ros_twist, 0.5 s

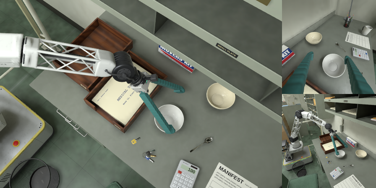R 771 -947 108, 23 -58 -78, -93 -37 0, 190. Camera 358 -1040 1279, 30 22 -93, 61 -79 1

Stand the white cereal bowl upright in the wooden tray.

twist: {linear: {x: -0.090, y: 0.043, z: -0.041}, angular: {x: 0.00, y: 0.00, z: 0.00}}
gripper: {position: 0.176}
